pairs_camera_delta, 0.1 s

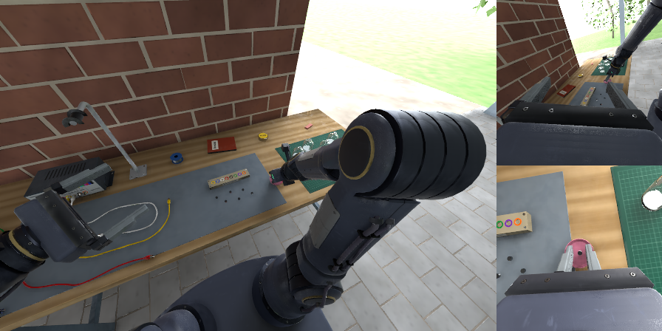R 123 48 710, -18 20 96, 94 -25 23, 23. L -255 49 333, 60 -54 59, 72 68 -11, 110. Camera 582, 0 -67 -74

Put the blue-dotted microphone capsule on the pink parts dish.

R: position x=+0 y=-19 z=-20 rotation rx=+0.1 ry=+0.1 rz=+0.0 grip=+4 | L: position x=+0 y=+0 z=+0
